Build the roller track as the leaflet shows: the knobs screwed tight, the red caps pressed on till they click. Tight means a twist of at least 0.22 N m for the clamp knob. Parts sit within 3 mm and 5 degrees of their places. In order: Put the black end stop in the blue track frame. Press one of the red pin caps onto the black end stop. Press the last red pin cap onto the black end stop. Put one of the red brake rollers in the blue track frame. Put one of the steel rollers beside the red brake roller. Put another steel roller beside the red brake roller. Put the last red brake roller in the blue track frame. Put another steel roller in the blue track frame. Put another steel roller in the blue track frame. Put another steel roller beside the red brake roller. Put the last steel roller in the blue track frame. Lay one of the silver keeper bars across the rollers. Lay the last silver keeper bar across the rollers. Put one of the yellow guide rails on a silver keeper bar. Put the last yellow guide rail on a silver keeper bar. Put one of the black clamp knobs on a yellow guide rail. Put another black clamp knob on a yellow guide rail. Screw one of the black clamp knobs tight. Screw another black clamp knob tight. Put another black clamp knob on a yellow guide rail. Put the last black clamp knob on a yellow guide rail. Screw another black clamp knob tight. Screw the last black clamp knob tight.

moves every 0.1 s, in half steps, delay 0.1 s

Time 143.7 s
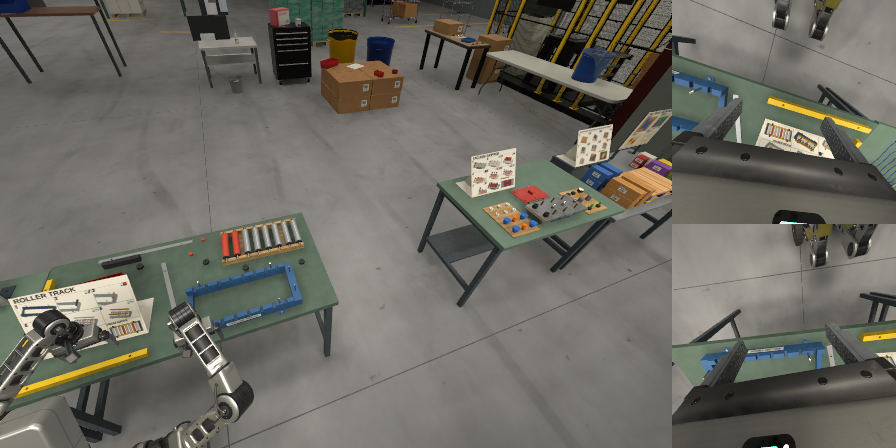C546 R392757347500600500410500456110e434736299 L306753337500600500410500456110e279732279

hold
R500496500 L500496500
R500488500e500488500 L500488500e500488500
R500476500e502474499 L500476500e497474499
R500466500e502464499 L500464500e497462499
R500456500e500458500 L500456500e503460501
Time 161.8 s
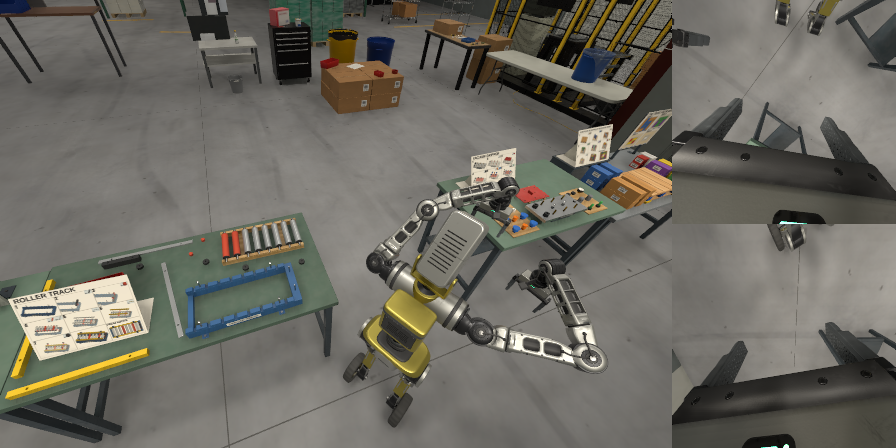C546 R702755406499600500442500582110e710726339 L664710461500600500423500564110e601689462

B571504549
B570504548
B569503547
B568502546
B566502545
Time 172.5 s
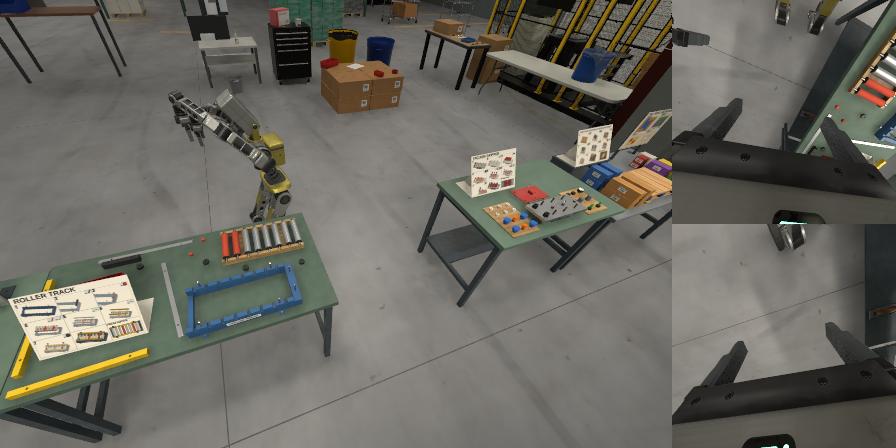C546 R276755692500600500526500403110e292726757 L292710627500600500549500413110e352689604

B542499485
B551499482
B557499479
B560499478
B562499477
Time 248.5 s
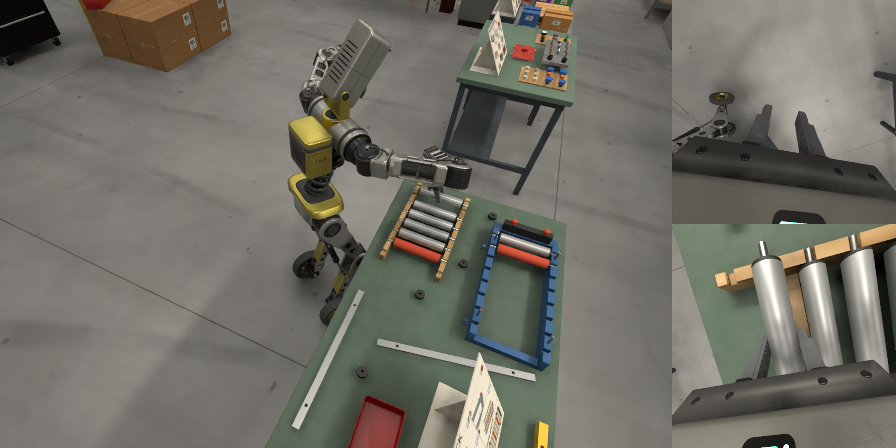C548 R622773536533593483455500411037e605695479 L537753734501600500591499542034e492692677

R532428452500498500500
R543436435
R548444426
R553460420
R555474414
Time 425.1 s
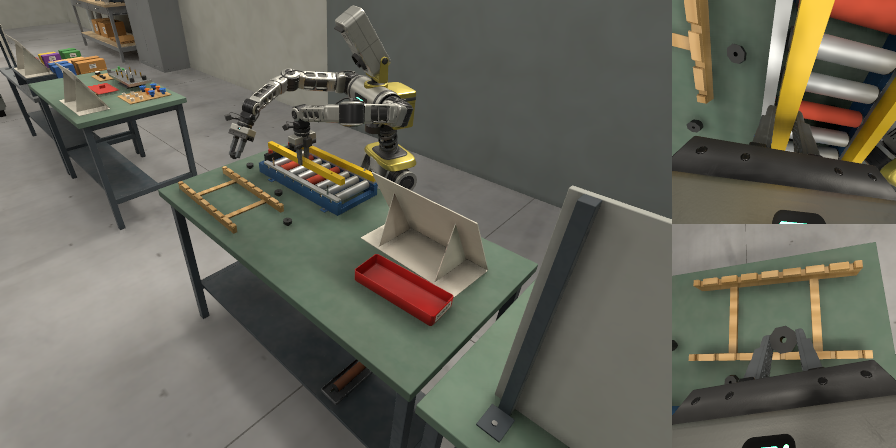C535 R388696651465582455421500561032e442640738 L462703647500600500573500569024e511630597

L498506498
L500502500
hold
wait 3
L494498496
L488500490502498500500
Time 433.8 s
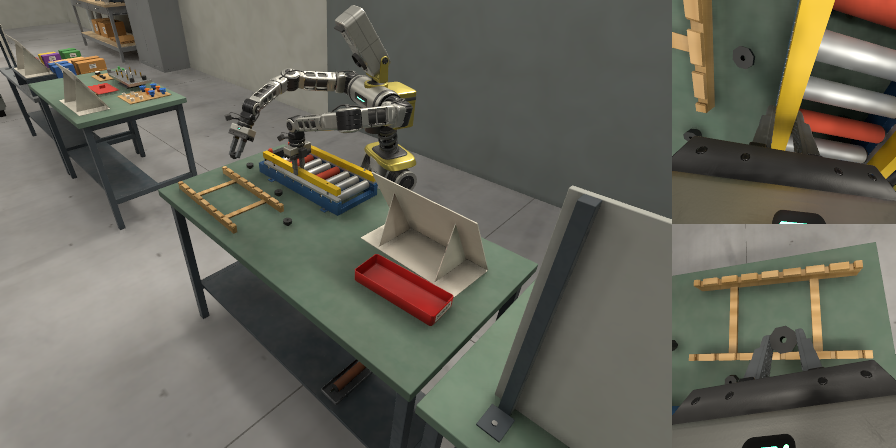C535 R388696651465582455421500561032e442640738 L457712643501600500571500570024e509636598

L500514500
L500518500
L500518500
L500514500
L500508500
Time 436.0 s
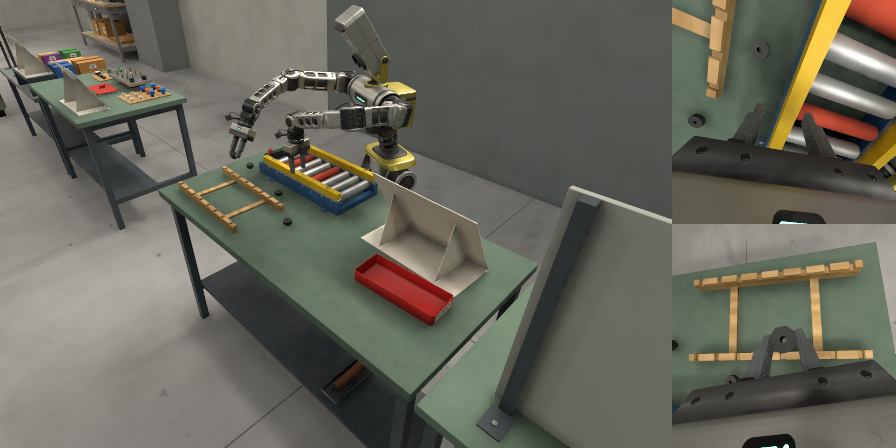C535 R388696651465582454421501561032e442640738 L456706635500600500555500584056e515633593

L489510398500426500500
L489514396500424500500
L489516396500424500500
L487514396498424500500
L489514396498426500500
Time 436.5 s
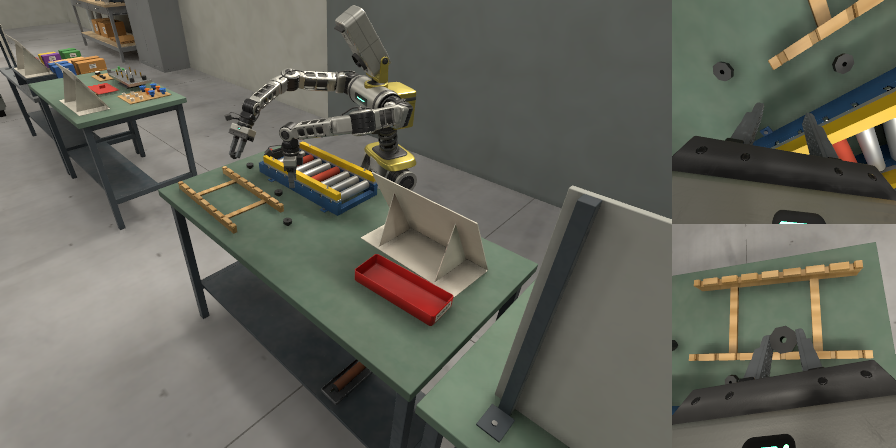C535 R388696651465582454421500561032e442640738 L453708606500600501486499599056e521636588

L489516402500430500500
L491518410500436500500
L493520432498452500500
L495520456498468500500
L496516478498482500500
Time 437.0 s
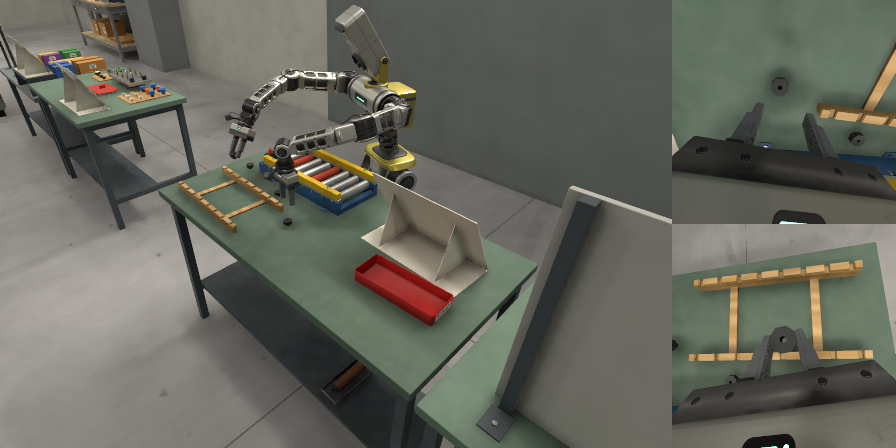C535 R388696651465582455421500561032e442640738 L451713584500600501436500577056e521640588

L498510492
L498504500
hold
hold
L500500500
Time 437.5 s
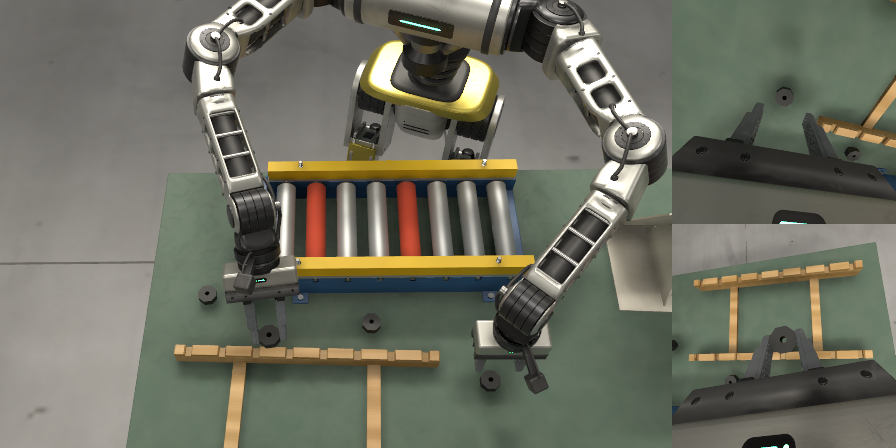C557 R470764366508582443401500486032e445708466 L563783363500600500400500500056e607710417

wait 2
L500520500
L500542500
L500558500501498501500
L499564499
L499558499
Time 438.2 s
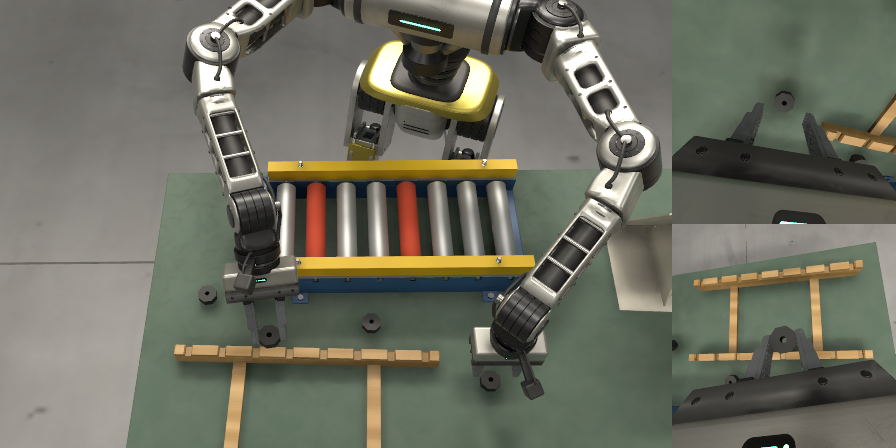C557 R470764366508582443401500486032e445708466 L563791363500600500400500499056e605714417

L500548500
L500534500
L500520500
L500508500
hold
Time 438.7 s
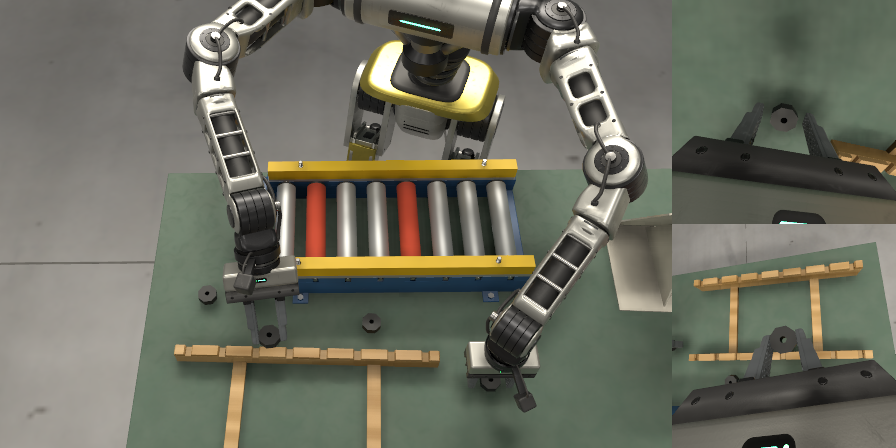C557 R470764366508582443401500486032e445708466 L563803362500600500400500499056e603721416

hold
L500500500500500500460
L500500500500500500460
L500500500500500500460
L500500500500500500490
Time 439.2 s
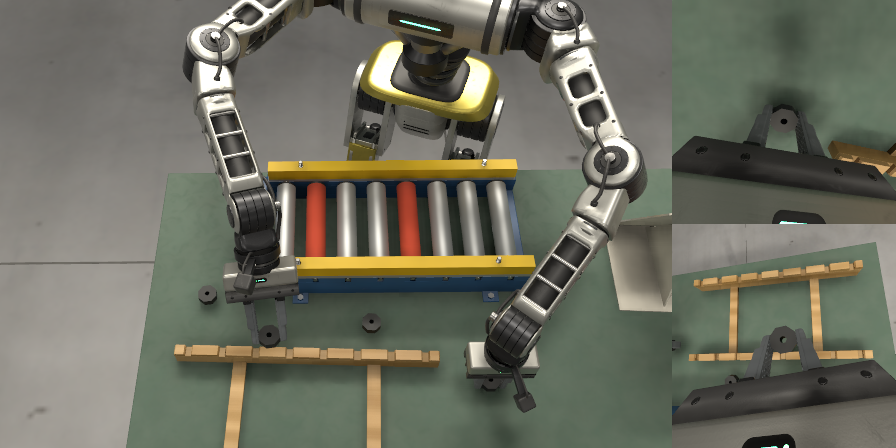C557 R470764366508582443401500486032e445708466 L563803363500600500400500499032e603721416

L500500500500500500490
L500500500500500500490
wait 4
R502502526500482500500 L500478500e504478502
R503506555500464500500 L500456500
R502508581500448500500 L499446501
R504510598500434500500 L501452501
R505510608501426499500 L501472499
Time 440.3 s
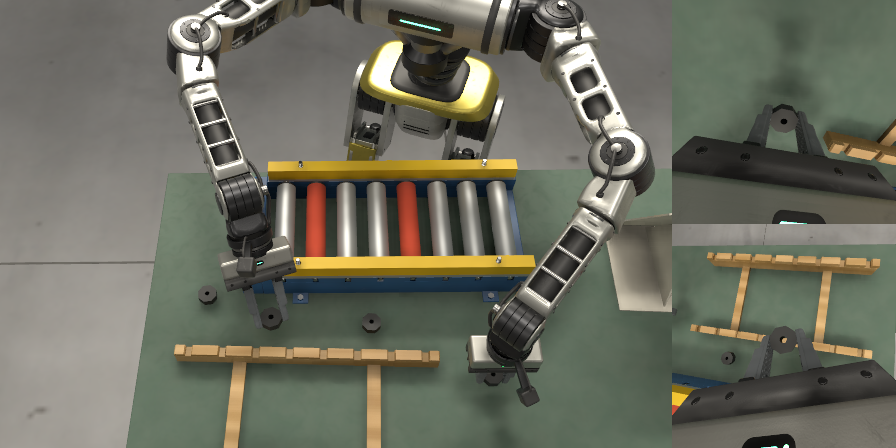C557 R470766380524582448410500457032e431711477 L563794363500600500400500499032e605714416

R505510613501426499500
R504514609501430499500
R503516599501436499500 L500500500
R502516575500450500500
R500516550500468500500
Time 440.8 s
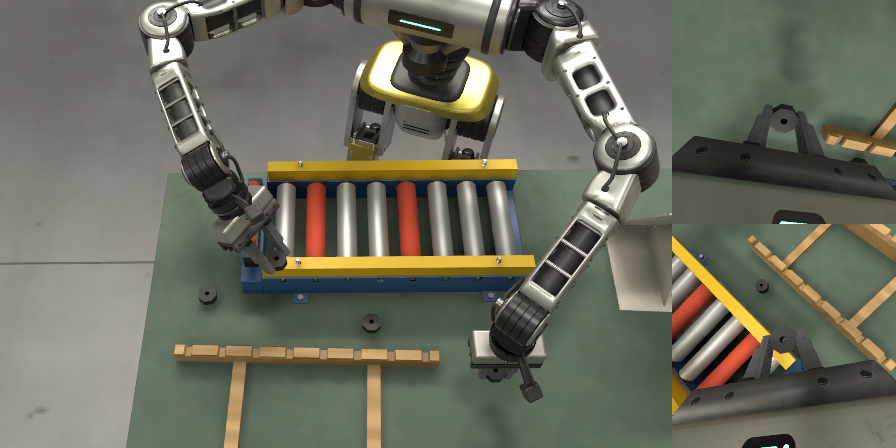C557 R471769408550582473453500412032e420718492 L563792363500600500400500499032e605714416

R501514524501484499500
R500510508
R500504500
hold
hold
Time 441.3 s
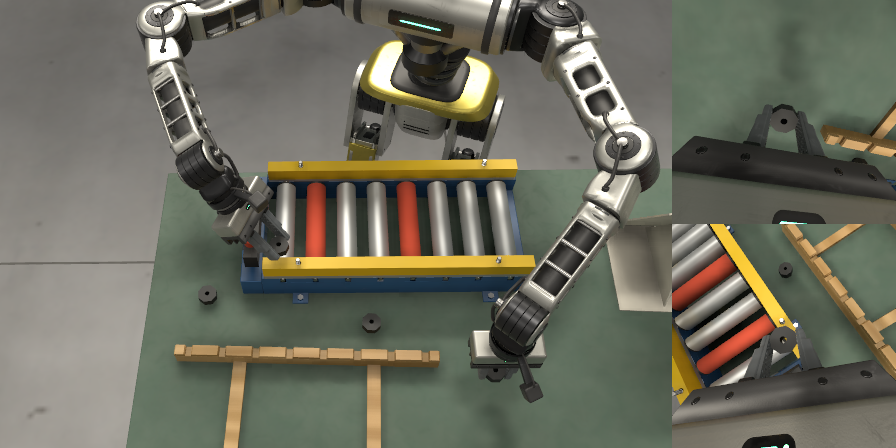C557 R471772413553582479463500407032e420719493 L563792363500600500400500499032e605714416

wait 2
R506502497
R514502495497500500500
R521504494
R526504492
R526506489499500499500
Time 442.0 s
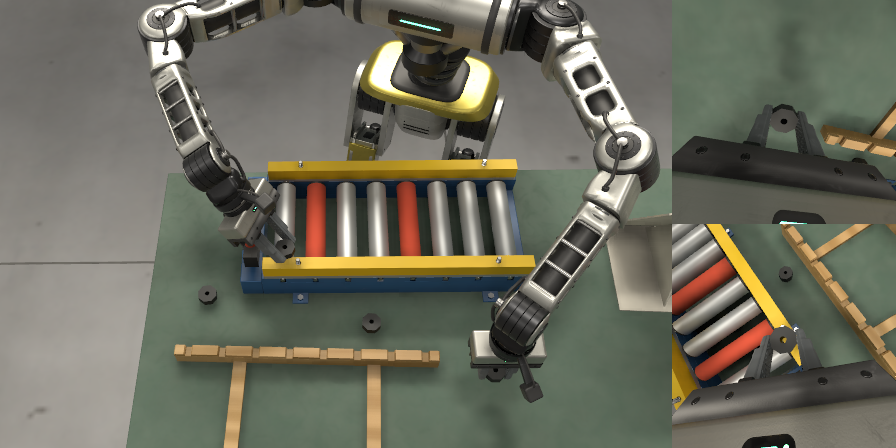C557 R475772411553582478463499407032e421720490 L563792363500600500400500499032e605714416

R521506491
R516508493499500499500
R510510496
R504512499
R500514500e500496500
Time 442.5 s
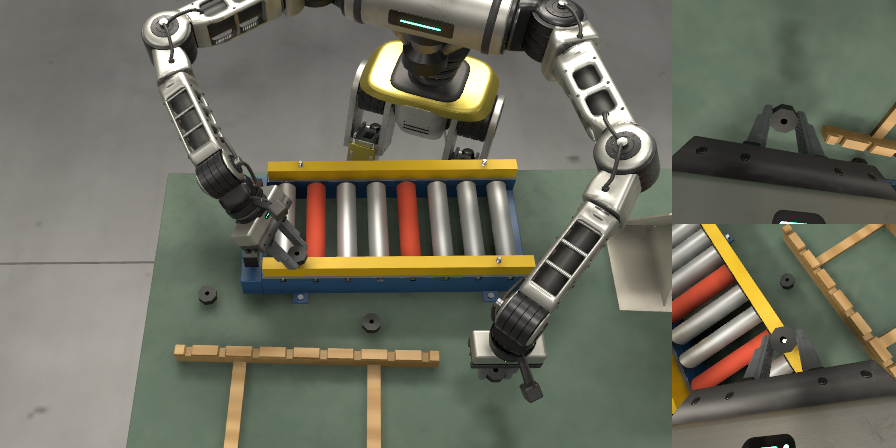C557 R479774409554581477463499407032e422721488 L563792363500600500400500499032e605714416

R500516500e500496500
R501510499e501506499
Re500504500
hold
hold
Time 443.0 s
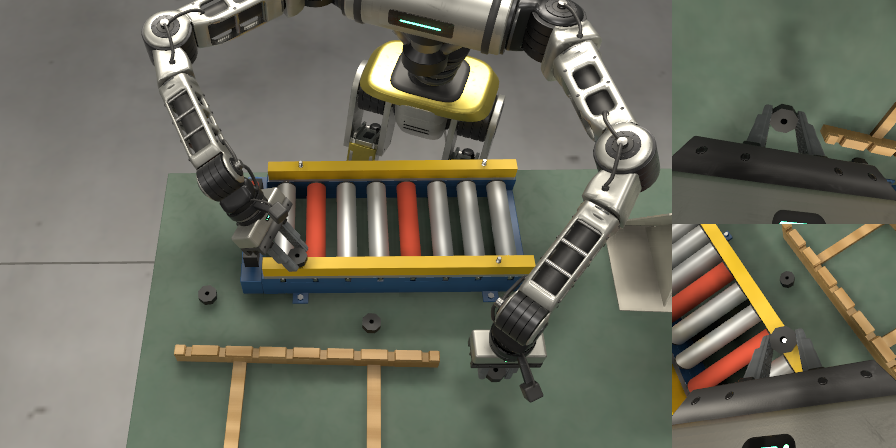C557 R479776410554581477463499407032e422721488 L563792363500600500400500499032e605714416

hold
R500506500499500501514
hold
hold
R500500500
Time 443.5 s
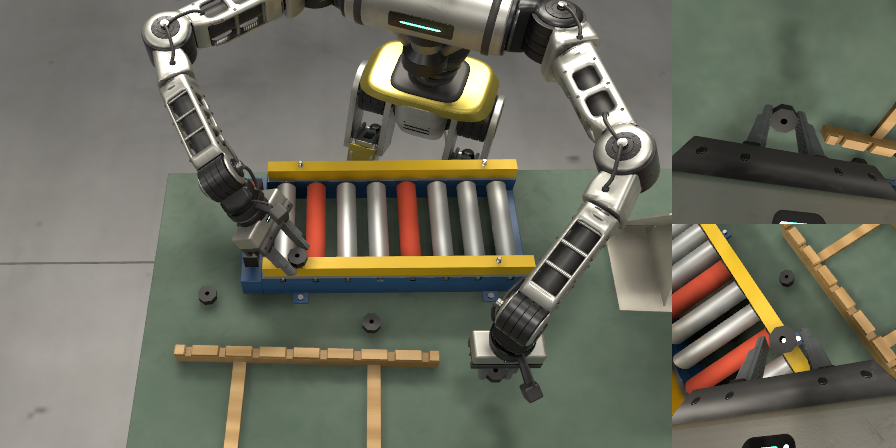C557 R479777410554581477463498407046e422721488 L563792363500600500400500499032e605714417

hold
hold
R500500500503500509500
R500500500508500520500
R500500500512498527500
R497502500515498533500
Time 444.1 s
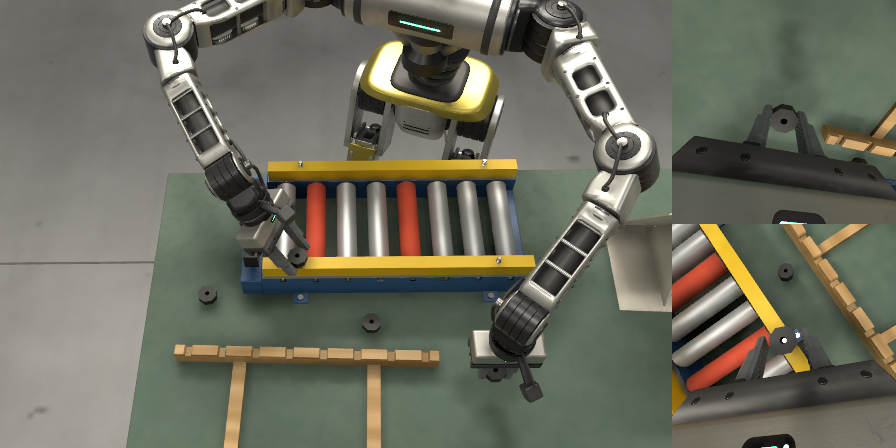C557 R479777410543588481464498407046e425717484 L563792363500600500400500499032e605714417

R497502500515500536500
R499500501516502537500
R499502501516502537500
R497502500515500536500
R499502501512500530500
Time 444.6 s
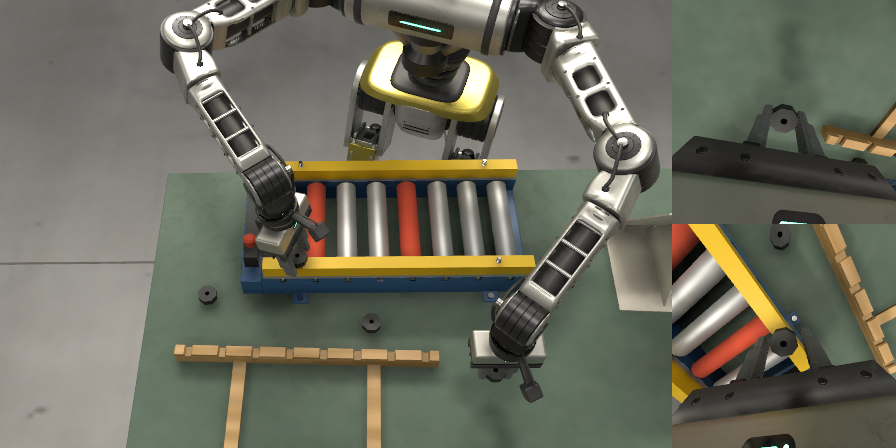C557 R479778410510599495464499407046e436709473 L563792363500600500400500499032e605714416

R499500501509502521500
R500500500505502511500
R500500500501500504500
R500500500
hold
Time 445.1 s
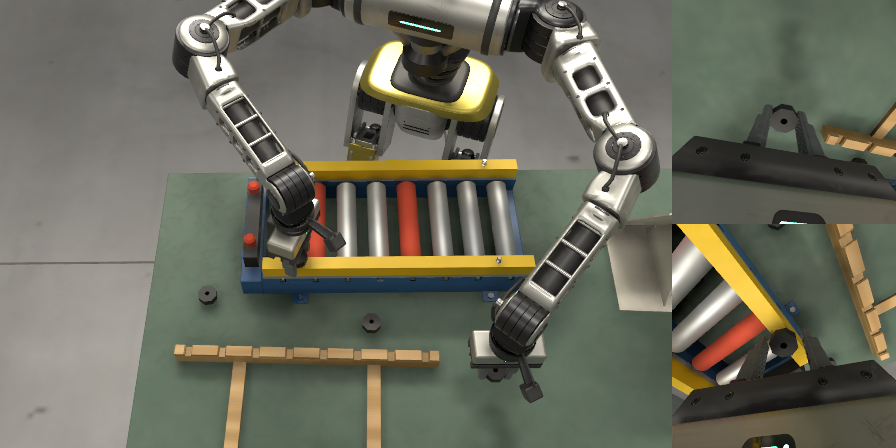C557 R478778410499600500463499407046e440707469 L563792363500600500400500499032e605714416

hold
hold
hold
R501502499
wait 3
R500500500500456500500
R500500500500412500500
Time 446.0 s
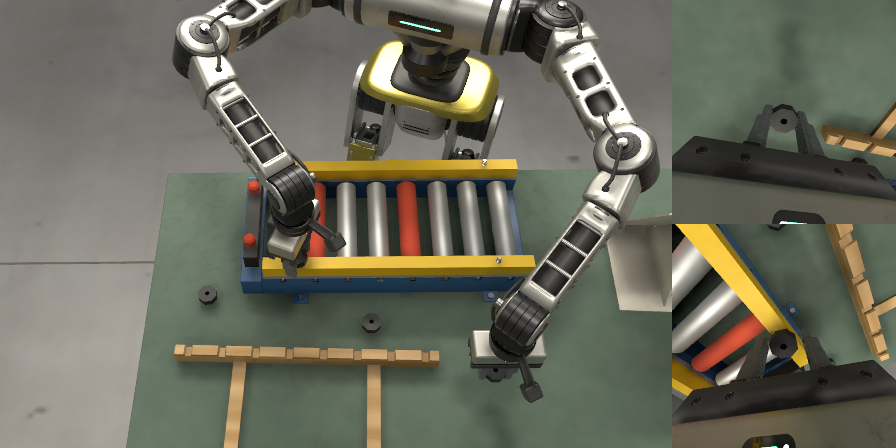C557 R479778410500600500463499407046e441707469 L563792363500600500400500499032e605714417

R500502503500400500500
R500500500501398501500e500502500
R500500500501398501500
R500500500500398500500
R500500500500398500500
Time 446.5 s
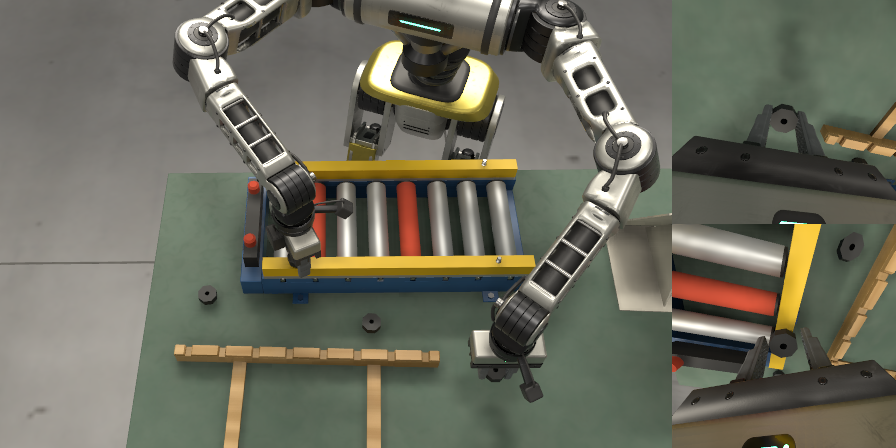C557 R479778410500600500559500419046e440709469 L563792363500600500400500499032e605714416

R500500500500398500500
R500500500501398501500
R500500500501398501500e503500497
R500500500500398500500
R500500500500404500500
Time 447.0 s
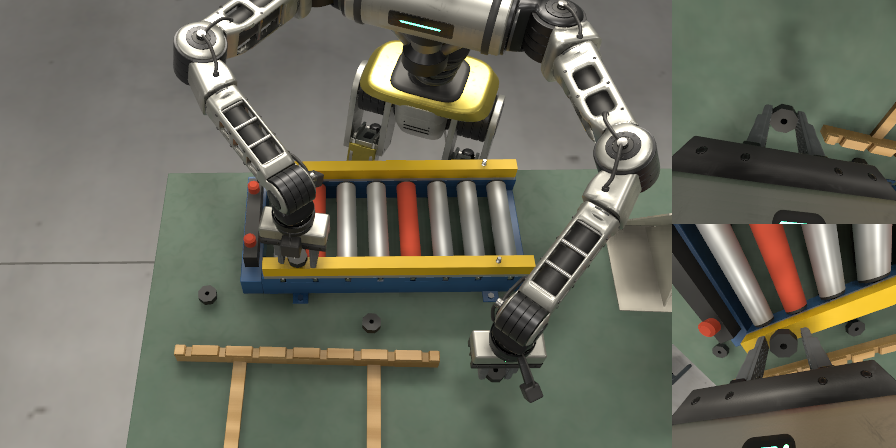C557 R479778410500600500600500504046e439711469 L563792363500600500400500499032e605714416

R500500500500442500500
R500500500500480500500
hold
R500500500500500500460
R500500500500502500460
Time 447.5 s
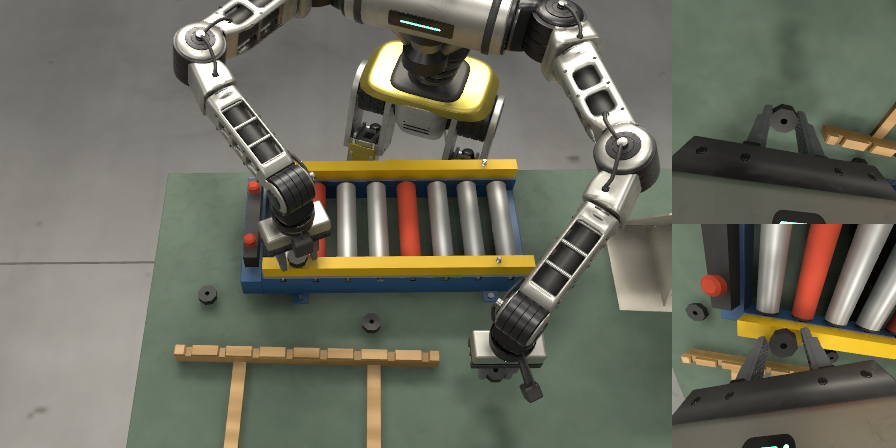C557 R479778410500600499592500540041e439711469 L563792363500600500400500499032e605714416

R500500500500502500467
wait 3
R500502500
hold
R500504500
hold
hold
L499490523500482500500
L500478547500460500500
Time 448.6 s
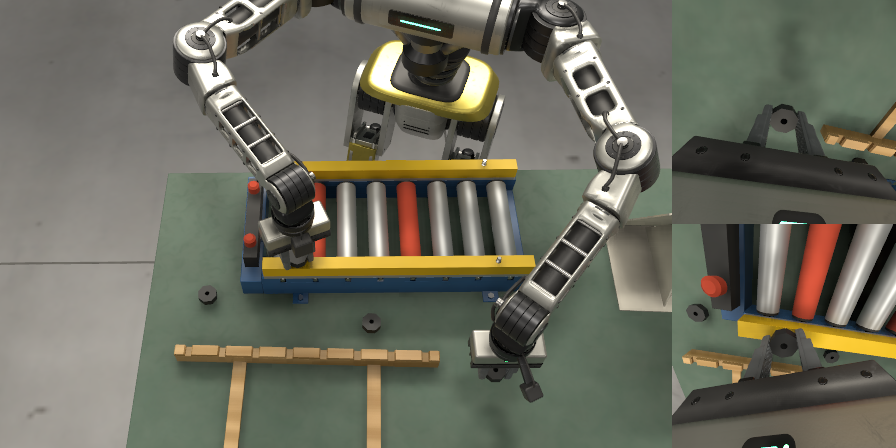C557 R479778410500600499592500539032e439711469 L563792363500600500400500497032e607712417

L501468568500442500500
L500462585501430499500
L500458593503422500500
L500458596503418500500
L500458599503416500500e549476528
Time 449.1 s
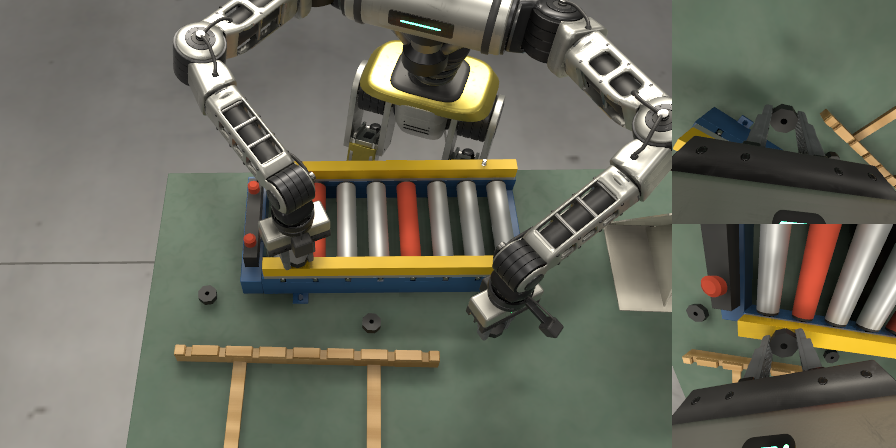C557 R479778410500600499592500539032e439711469 L563783382499600499416499445032e619704422

L500458596503418500500e542482527
L500462588503426500500
L499472578501434499500
L500484558501452499500
L500496535503470500500
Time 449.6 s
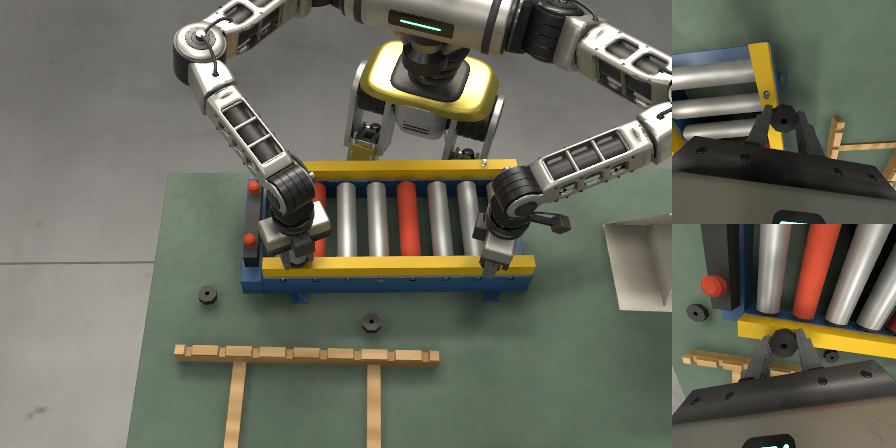C557 R479778410500600499592500539032e439711469 L563772409500600499478499402032e630697429

L501504516503484500500
hold
L500504500
hold
hold
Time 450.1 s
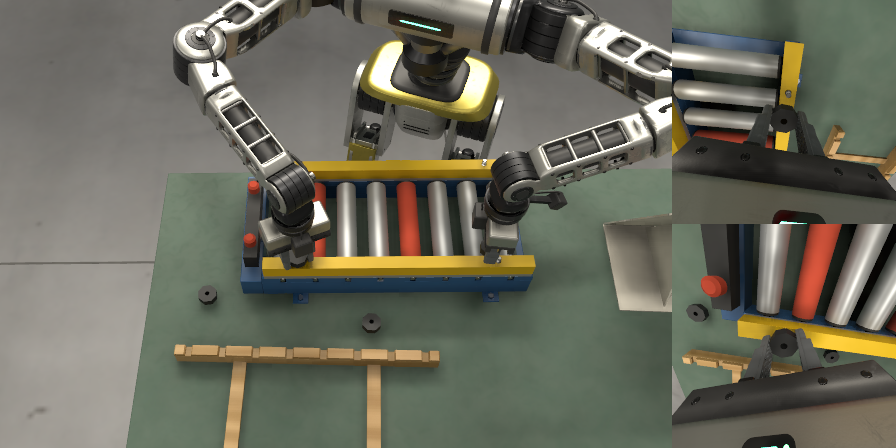C557 R479778410500600499592500539032e439711469 L563773412500600500489500401032e630698430

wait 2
L506500497
L514502498
L521506496499500501500
L521508496
L516510496
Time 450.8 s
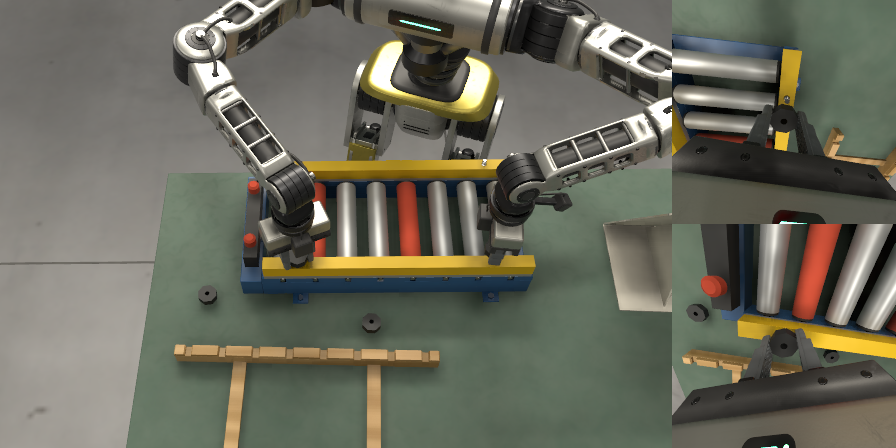C557 R479778410500600499592501539032e439711469 L567774411499600500488500401032e634699432

L510512496499500499500
L506514497
L501514499
L500512500
L500508500
